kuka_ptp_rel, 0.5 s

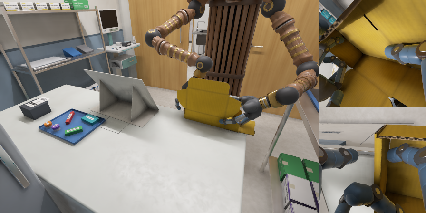R joints 27 72 -103 96 66 -95 29, 638 -104 37, 0 -28 -96, 73 66 -19, 0, tips 0 -45 179, 44 -1 181, 2 -27 112, -45 0 179. L joints 64 43 -87 92 94 -68 -70, 658 114 49, 6 -83 -56, -4 56 -83, 117, tips 0 40 178, 97 -4 179, 0 -97 179, -60 -7 179. Torso joints 375. Base. Camera 1441 143 549, -75 -40 -52, -45 89 -4

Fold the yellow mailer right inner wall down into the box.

R: PTP_REL {A1 1.33, A2 -0.12, A3 1.29, A4 1.44, A5 1.00, A6 2.23, A7 -0.11}
R: GRIP(0.1)
R: SET_index({index_x 12.7, index_y 7.7, index_z -0.2})
R: SET_middle({middle_x -4.6, middle_y -2.0, middle_z -6.6})
L: PTP_REL {A1 0.10, A2 -0.10, A3 -0.08, A4 0.00, A5 -0.06, A6 0.01, A7 -0.11}
L: GRIP(129.2)
SET_torso({t1 1.4})
